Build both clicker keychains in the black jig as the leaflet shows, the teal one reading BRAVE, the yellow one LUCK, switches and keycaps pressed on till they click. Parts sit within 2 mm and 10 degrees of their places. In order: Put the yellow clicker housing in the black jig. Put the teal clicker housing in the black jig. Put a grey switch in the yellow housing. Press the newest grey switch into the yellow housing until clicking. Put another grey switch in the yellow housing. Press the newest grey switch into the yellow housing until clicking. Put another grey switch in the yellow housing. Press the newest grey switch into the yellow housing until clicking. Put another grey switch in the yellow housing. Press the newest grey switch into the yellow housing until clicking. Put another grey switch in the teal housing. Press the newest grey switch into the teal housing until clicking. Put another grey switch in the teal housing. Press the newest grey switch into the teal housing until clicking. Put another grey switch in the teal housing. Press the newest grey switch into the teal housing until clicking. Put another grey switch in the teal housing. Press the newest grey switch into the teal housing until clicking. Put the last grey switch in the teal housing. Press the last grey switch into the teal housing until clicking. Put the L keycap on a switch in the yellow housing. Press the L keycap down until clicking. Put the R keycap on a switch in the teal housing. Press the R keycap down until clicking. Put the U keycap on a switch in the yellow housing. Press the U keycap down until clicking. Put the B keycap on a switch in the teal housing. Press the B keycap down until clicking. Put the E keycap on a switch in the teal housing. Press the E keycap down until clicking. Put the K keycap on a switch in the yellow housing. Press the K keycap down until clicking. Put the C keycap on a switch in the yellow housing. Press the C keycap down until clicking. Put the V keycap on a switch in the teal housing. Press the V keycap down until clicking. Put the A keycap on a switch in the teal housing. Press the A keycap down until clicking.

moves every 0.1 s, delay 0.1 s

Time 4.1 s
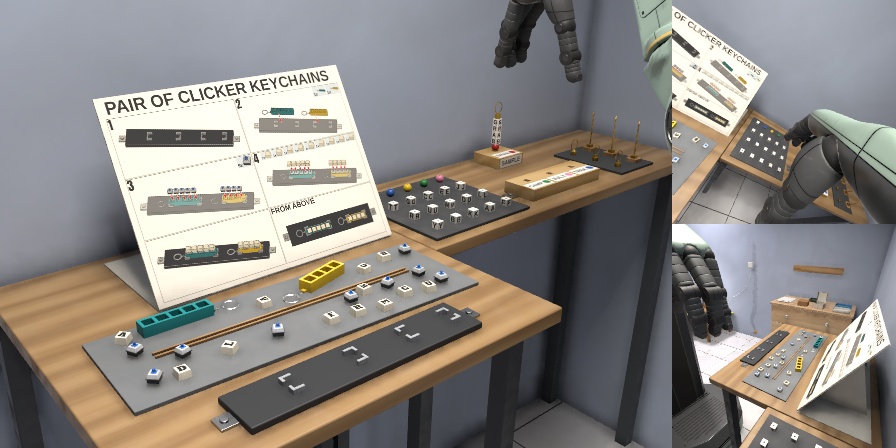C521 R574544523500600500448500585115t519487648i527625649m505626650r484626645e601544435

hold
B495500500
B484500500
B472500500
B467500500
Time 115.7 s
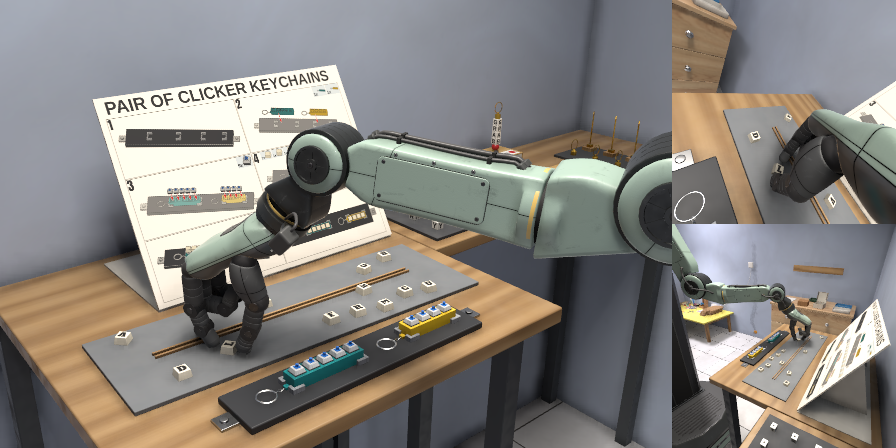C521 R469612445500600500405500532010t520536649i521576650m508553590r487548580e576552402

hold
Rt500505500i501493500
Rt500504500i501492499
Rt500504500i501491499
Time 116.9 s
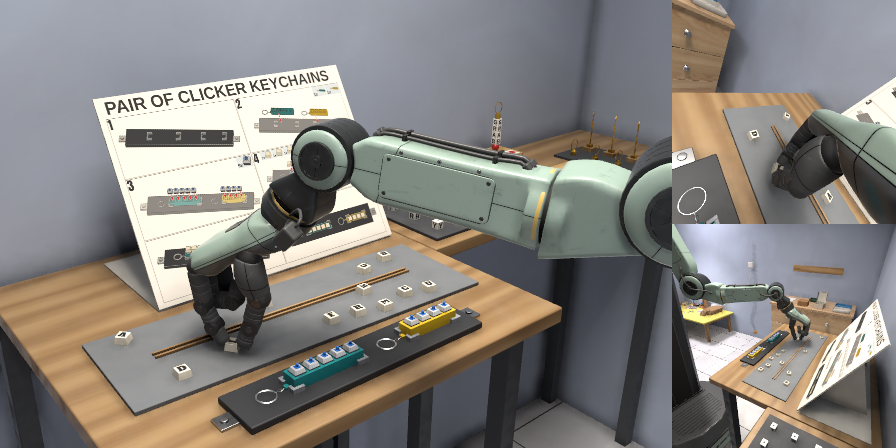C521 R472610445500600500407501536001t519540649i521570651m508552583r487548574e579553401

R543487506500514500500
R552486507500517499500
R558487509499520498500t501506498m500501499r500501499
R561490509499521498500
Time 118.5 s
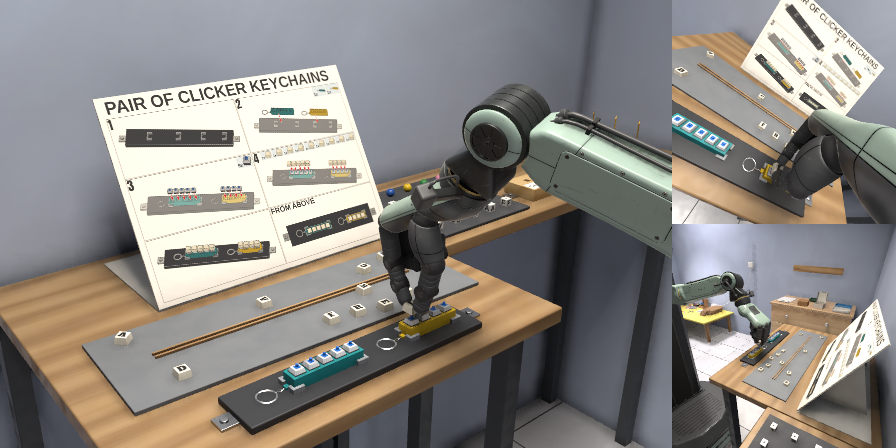C521 R525603454503600497446504584002t520540648i521570651m508553581r487550572e613560384

R500505501
R500503500
R500502500t501505499i501496499
Rt500502500i500499500
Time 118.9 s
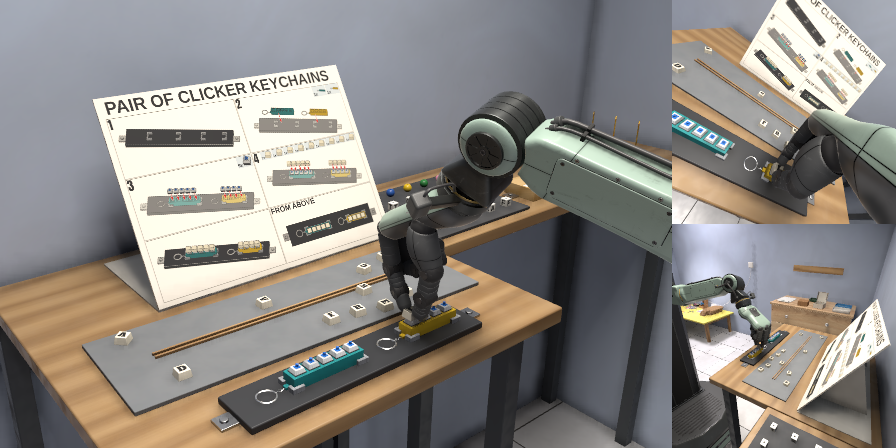C521 R525605454503600497447504584002t520540648i521570651m508553581r487550572e613560384

Rt500499500i500501500
hold
Rt500499500i500501500
Rt500499500i500501500
Rt500497500i499503500
Rt500493499i499508499m500500502r500499502
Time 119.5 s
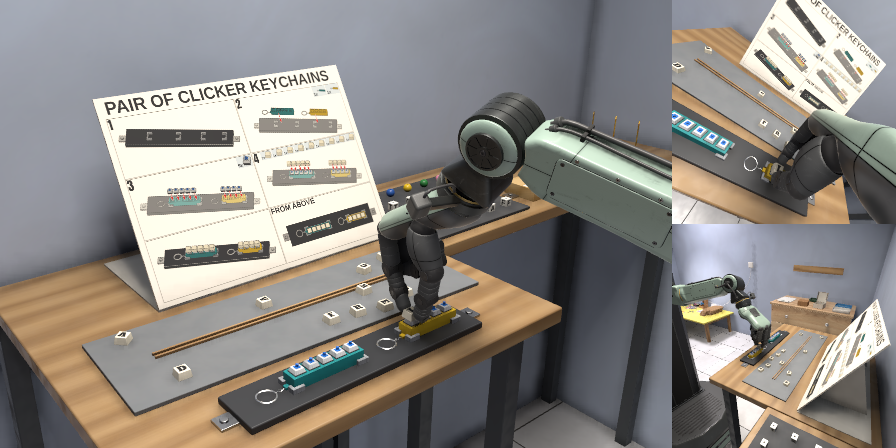C521 R525605454503600497447504584005t519538649i521571651m508553581r487550572e613560384

Rt500495500i499506500m500498504r500499505
Rt500498500m500499506r500499506
R500499500t500501500i500501500m500500506r500499505
R500496500t500502500m500500503
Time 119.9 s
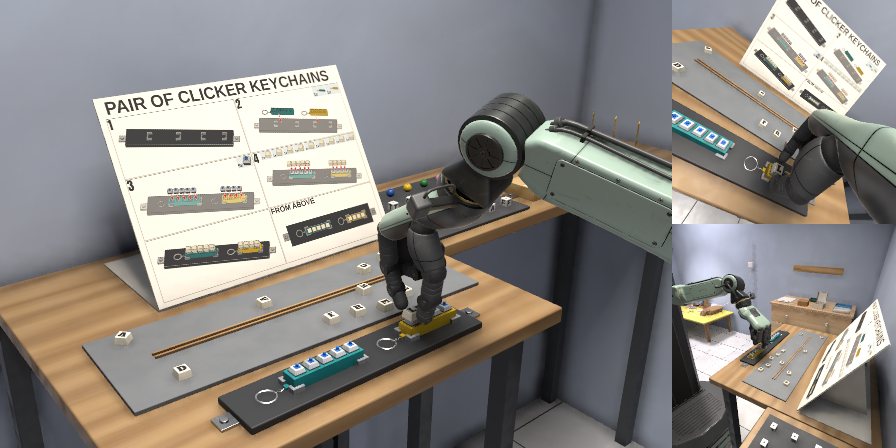C521 R525605454503600497447504584013t519533649i520578651m508552585r487549576e613560384

R499492502m499500503r500500502
R496492507
R495494511
R495498511
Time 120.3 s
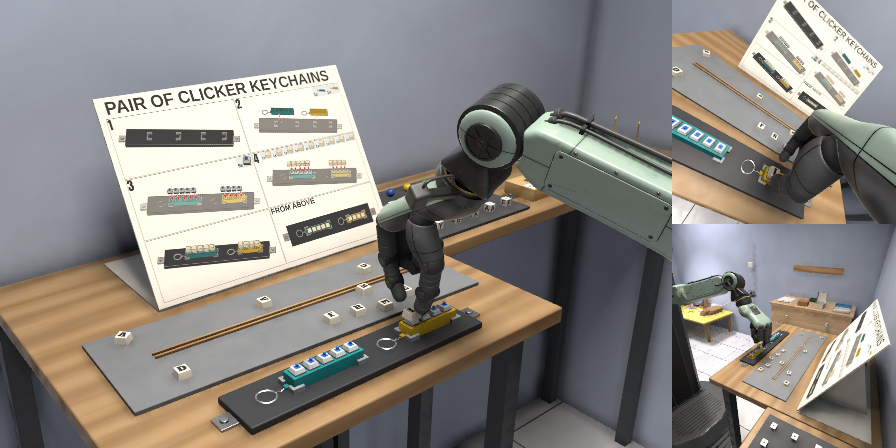C521 R524602455503600497447504584011t519535649i521578650m508552589r487549579e611560385

R495500509
R498503504
R500506501
R500509500
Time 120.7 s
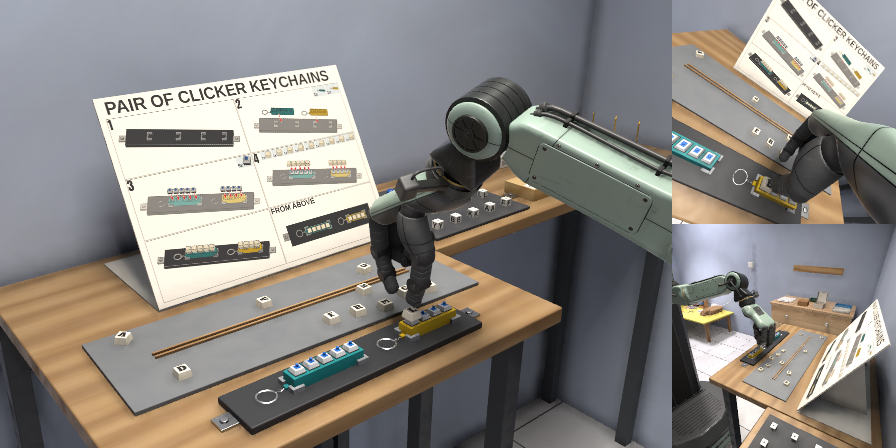C521 R522603459503600497447505584011t519535649i521578650m508552589r487549580e608560387

R500511500
R501512500
hold
hold
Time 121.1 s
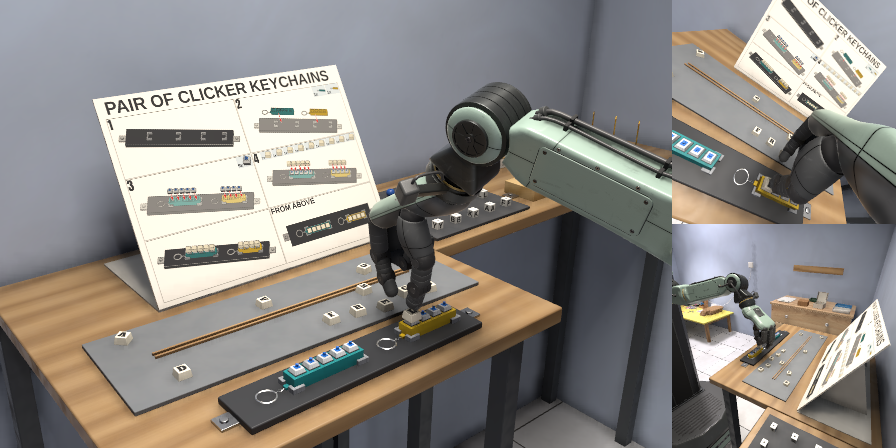C521 R522603459503600496447505584012t519534648i521578650m508552589r487549580e608560388

R501503500t501502501
R500496500
R493493504502501501500
R486495509502503502500
